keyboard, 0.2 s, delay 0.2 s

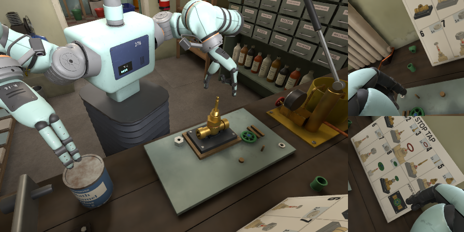R -201 238 207, 0 100 0, 77 0 -63, 81, tips 13 -10 103, 18 89 104, 3 90 105. L 130 298 458, -6 99 -12, -88 0 47, 49, tips 13 4 104, 12 -80 106, 5 -37 62. Base. Camera 533, -1 66 75, 100 2 0

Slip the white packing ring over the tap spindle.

L> d36 f14 s6 i1 e5 x26 thumb 1 -6 0 index 2 9 -3
